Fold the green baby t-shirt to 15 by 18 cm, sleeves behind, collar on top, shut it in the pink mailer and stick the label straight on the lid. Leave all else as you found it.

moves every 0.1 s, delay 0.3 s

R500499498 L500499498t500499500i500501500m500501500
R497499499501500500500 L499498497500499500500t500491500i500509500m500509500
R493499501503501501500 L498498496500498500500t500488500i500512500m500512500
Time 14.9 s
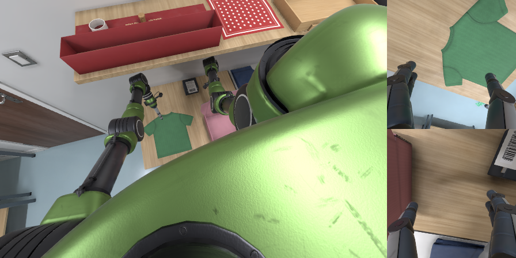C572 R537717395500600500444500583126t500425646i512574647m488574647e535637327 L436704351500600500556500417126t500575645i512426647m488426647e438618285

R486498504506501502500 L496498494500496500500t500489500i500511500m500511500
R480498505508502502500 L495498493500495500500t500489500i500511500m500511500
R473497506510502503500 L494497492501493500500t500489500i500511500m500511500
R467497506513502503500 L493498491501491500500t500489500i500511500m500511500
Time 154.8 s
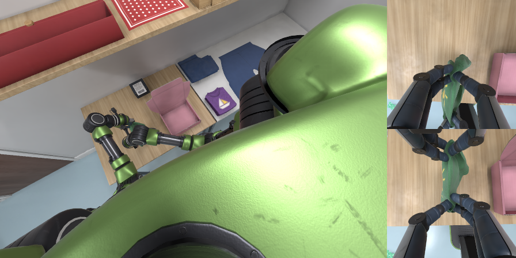C571 R415691301477591536584500554000t500493644i512506648m488507648e524652281 L400691323488598517588502547000t500511646i512495647m488497648e436651234

B501480501
B501465502
B501455502
B500453501
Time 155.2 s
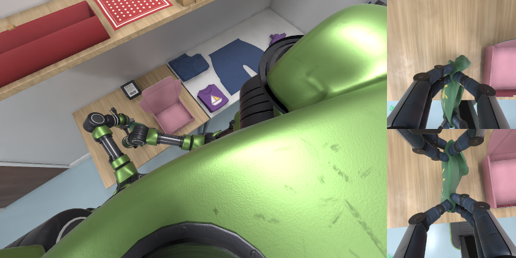C571 R408691301476591535582500557000t500493644i512506648m488507648e521651283 L393691323488598517587502549000t500511646i512495647m488497648e433650235

B499460501
B499475500
L493501495501500499500
hold
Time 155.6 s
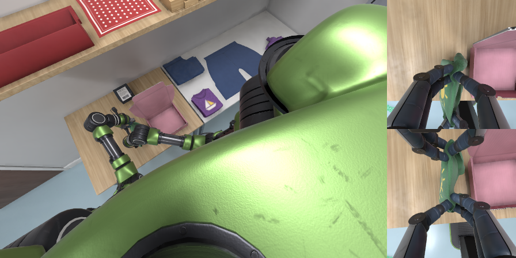C571 R417693304476591535583500556000t500493644i512506648m488507648e527653282 L402693325488598517587503549000t500511646i512495647m488497648e438652235

hold
hold
hold
hold
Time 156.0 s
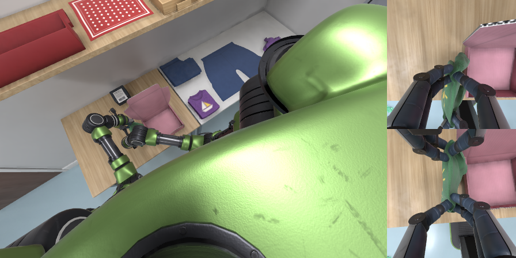C572 R413689299476591535582500557000t500493644i512506648m488507648e527649280 L399689321488598517587502549000t500511646i512495647m488497648e439648232

hold
hold
hold
hold
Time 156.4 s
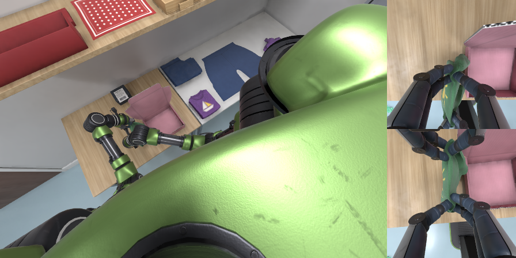C572 R411693302476591535583500556000t500493644i512506648m488507648e524652282 L396692324488598517587502549000t500511646i512495647m488497648e435651235

hold
hold
hold
hold
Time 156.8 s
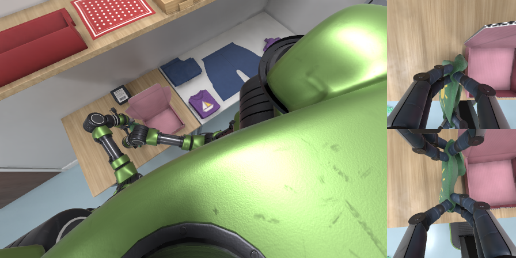C572 R410693301476591535583500556000t500493644i512506648m488507648e523652282 L395693323488598517587502549000t500511646i512495647m488497648e435651235

hold
hold
hold
hold
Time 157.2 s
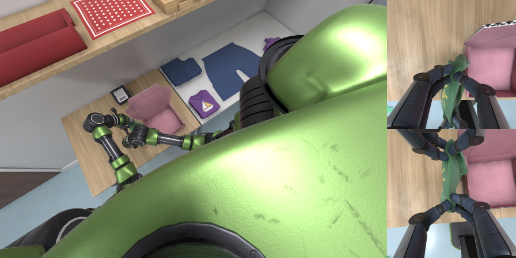C572 R410693301476591535583500556000t500493644i512506648m488507648e523652282 L395692323488598517587502549000t500511646i512495647m488497648e434651234

hold
hold
hold
hold
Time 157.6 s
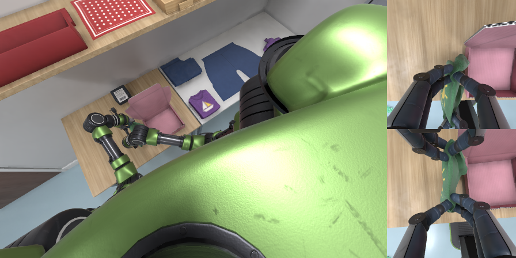C572 R410693301476591535583500556000t500493644i512506648m488507648e523652282 L395693323488598517587502549000t500511646i512495647m488497648e435651235

hold
hold
hold
hold
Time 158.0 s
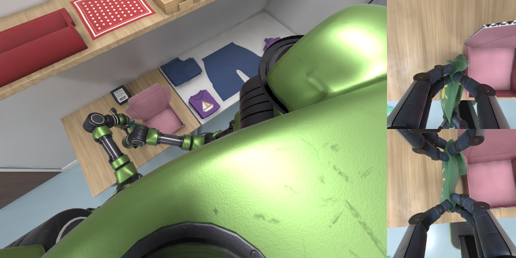C572 R410693301476591535583500556000t500493644i512506648m488507648e523652282 L395692323488598517587502549000t500511646i512495647m488497648e435651234

hold
hold
hold
hold
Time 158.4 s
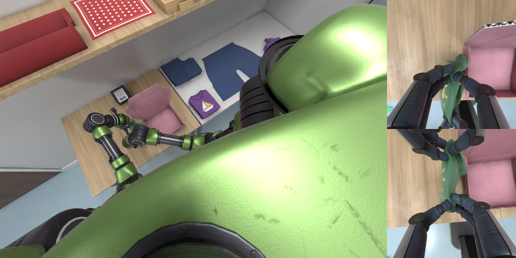C572 R410693301476591535583500556000t500493644i512506648m488507648e523652282 L395693323488598517587502549000t500511646i512495647m488497648e435651235

hold
hold
hold
hold
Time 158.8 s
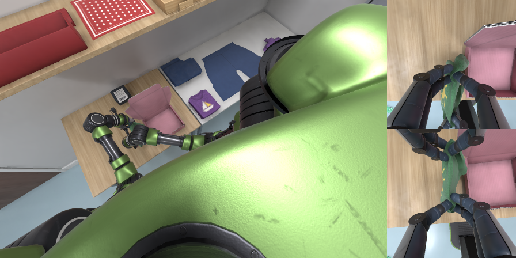C572 R410693301476591535583500556000t500493644i512506648m488507648e523652282 L395693323488598517587502549000t500511646i512495647m488497648e435651235

R503500501500500501500 L503500501500500501500
R505501502 L505501502
R508503504501500503500 L508503504501500503500
R511504505501500504500 L511504505501500504500
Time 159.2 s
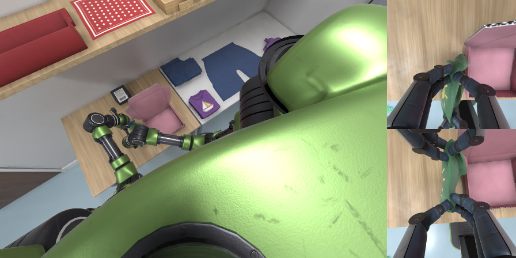C572 R410693301476591535583500556000t500493644i512506648m488507648e523652282 L395693323488598517587502549000t500511646i512495647m488497648e435651235

R514506506501500505500 L514506507501500505500
R516506508501500505500 L516507508501500505500
R517508509501500505500 L516508509501500505500
R517508510501500506500 L516508510502500505500
